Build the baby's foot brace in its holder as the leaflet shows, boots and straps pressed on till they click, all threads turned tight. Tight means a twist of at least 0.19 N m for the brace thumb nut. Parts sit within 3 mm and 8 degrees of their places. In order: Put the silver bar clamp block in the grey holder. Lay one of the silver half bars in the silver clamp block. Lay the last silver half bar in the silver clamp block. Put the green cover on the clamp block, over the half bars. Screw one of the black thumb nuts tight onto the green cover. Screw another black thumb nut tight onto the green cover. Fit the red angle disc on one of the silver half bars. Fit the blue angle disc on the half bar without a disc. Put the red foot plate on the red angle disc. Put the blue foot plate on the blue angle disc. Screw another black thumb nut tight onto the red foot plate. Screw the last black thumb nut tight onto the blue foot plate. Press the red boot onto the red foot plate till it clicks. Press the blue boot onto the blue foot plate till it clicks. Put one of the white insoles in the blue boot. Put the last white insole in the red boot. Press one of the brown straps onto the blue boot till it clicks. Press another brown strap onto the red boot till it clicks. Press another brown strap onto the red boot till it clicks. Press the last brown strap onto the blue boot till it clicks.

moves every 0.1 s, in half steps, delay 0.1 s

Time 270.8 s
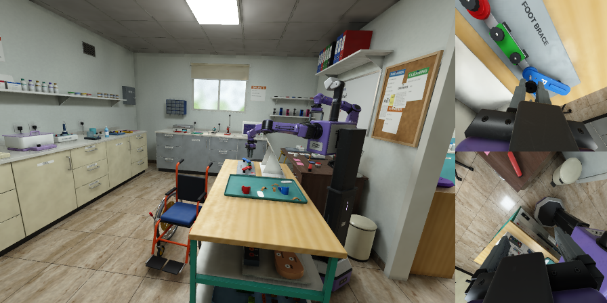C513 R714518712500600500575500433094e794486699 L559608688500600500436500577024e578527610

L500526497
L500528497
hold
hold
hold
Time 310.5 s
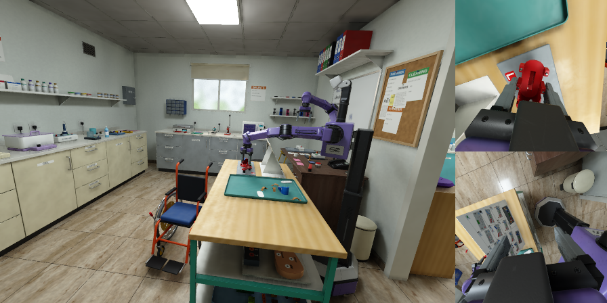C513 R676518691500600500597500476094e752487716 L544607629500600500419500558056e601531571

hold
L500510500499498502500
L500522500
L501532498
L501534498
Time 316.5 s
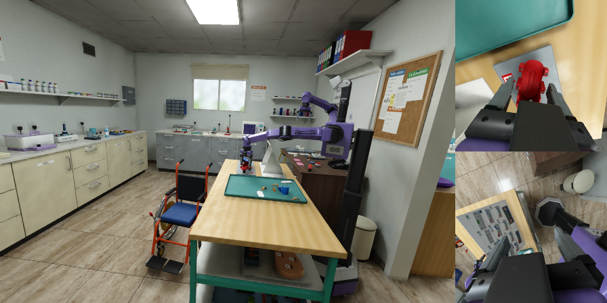C513 R676518690500600500597500476094e752487716 L544613629500600500418500557069e602534573

L500498500
L500480500
L500460497500502500500
L503440484500512500500
L509434462500524500500
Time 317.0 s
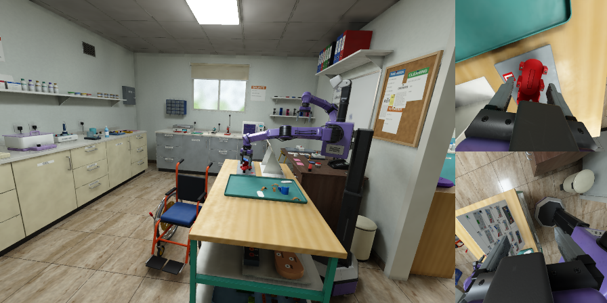C513 R676518691500600500597500476094e752486716 L544610629500600500418500558069e602533572

L518446423500550500500
L528468387500574500500e496474357
L538492361500594500500
L544508351500602500500
L550516350498606499500
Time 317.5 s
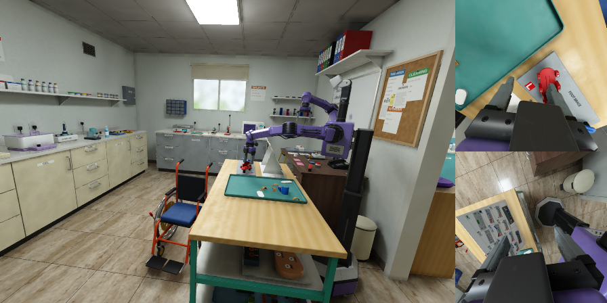C513 R676518691500600500597500476094e752486716 L548602611499600500448499586069e600526552

L558520352498608499500
L567520357498610499500e557520357
L575522361498612499500e570526360
L585522365498612499500
L592522368498612499500
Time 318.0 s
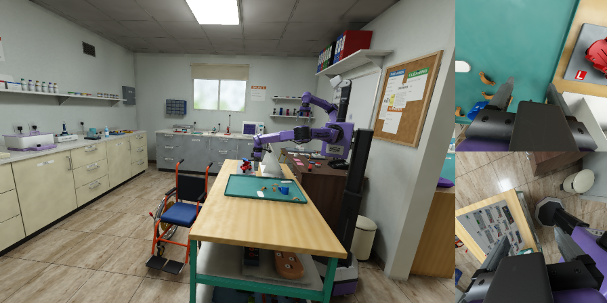C513 R676518691500600500597500476094e752486716 L560606583499600501519500598069e610529522

L601520376498610499500
L609520383498610499500
L617520392497610500500
L621522396497608500500e634520415
L622522404497604500500
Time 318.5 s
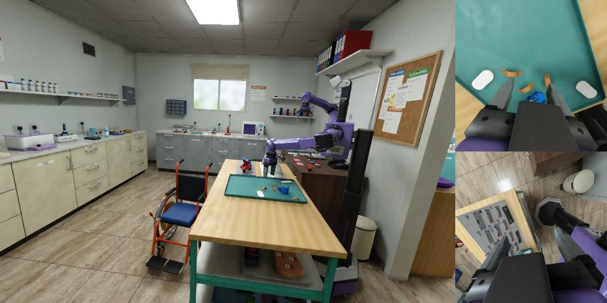C513 R676518690500600500597500476094e752487716 L580610560499600501581500559069e630534498

L617524410497596497500
L595524429498578499500
L571524451498558499500
L543518471498534499500
hold
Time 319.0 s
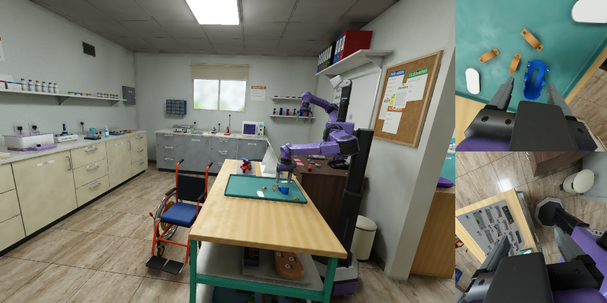C513 R676518690500600500597500476094e752486716 L600614545499600501600501507069e655537487

L505504494498506499500
L501502498
hold
hold
L501504498
L501508498
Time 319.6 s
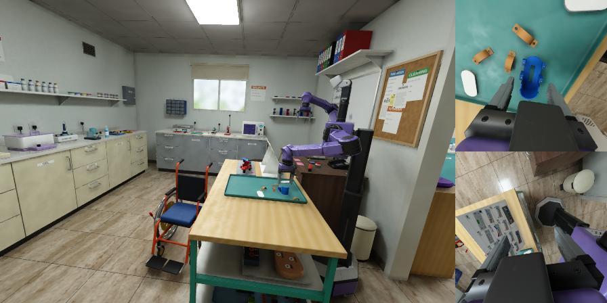C513 R676518690500600500597500476094e752486716 L601615544500600500600500502069e658537486

L500524500
L500540500
L500550500
L500552500
L500538500
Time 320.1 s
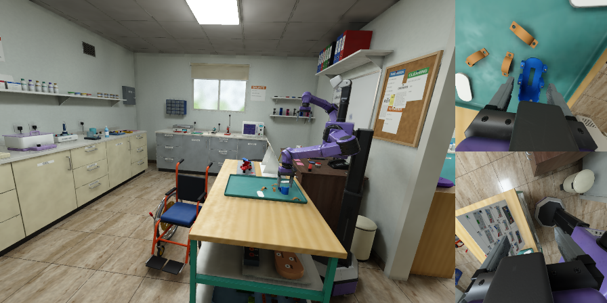C513 R676518690500600500597500476094e752486716 L601621544500600500600500502069e656537487

hold
hold
hold
hold
L500500500500500500460
L500500500500500500460
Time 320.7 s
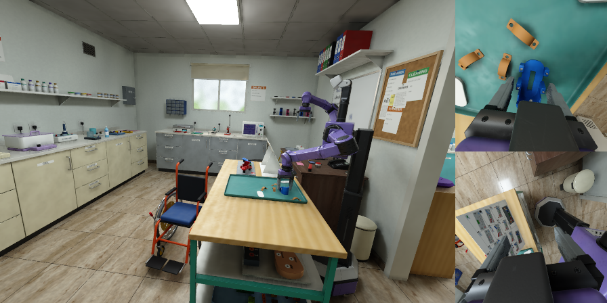C513 R676518690500600500597500476094e752486716 L601625544500600500600500502069e654537487

L500500500500500500460
L500500500500500500490
L500488500500500500490
L500466500500500500490
L482444487500486500500
L453430465500464500500
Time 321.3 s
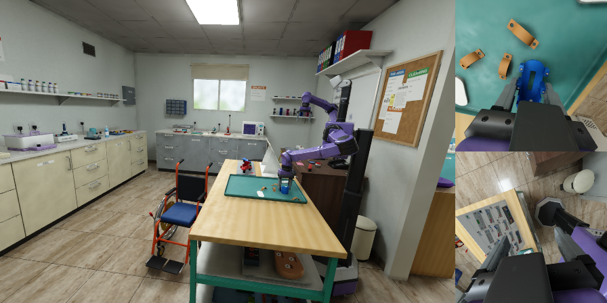C513 R676518690500600500597500476094e752486716 L601623544500600500600500502056e655537487

L417426440500438500500
L392428423500420500500
L377434413500410500500
L371438408500406500500
L371438408500406500500
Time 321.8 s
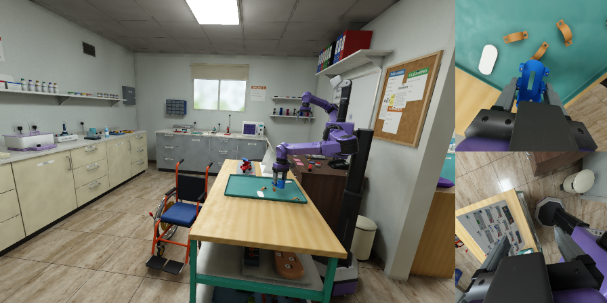C513 R676518690500600500597500476094e752486716 L584609531500600500589500546056e652535488

L374436410500408500500
L389442420500418500500
L410454436499434502500
L438470455499454502500
L466484476
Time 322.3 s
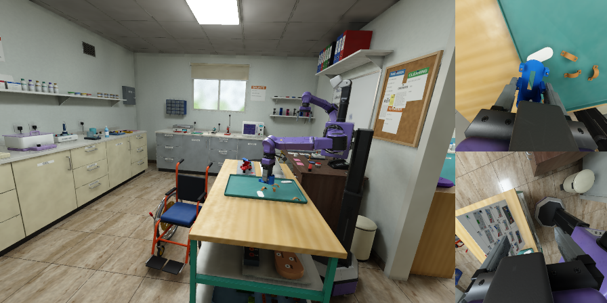C513 R676518690500600500597500476094e752486716 L563598516501600501554499584056e642534491

hold
L497498497
hold
hold
hold
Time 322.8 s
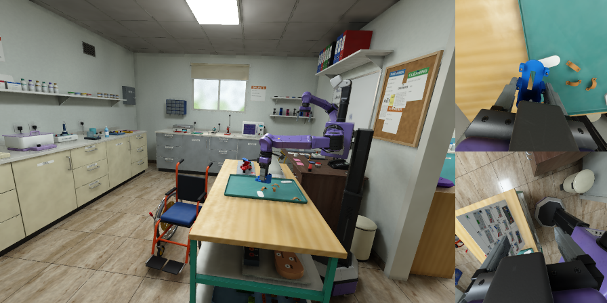C513 R676518690500600500597500476094e752486716 L559596513500600500544500590056e640533493

B500500495
B500500487
B500500476
L500498503 B500500466
R503500503 L499498504 B500500457
R503500503 B500500449
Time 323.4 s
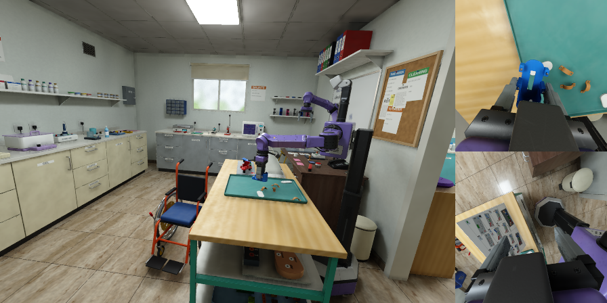C513 R681518693500600500595500470094e759486714 L554597523500600501549500587056e634533498

B500500442
L500498503 B500500434
B500500428
B500500423
B500500420
